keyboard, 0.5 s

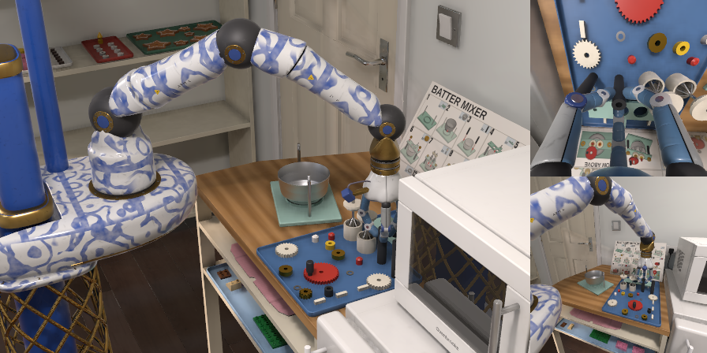R 214 873 1432, 0 100 -1, 3 1 100, 14, tips 0 -14 146, 13 8 146, -13 8 146. Base. Camera 1753, -2 45 89, 100 4 0

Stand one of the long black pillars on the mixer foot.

> a1 r65 x13
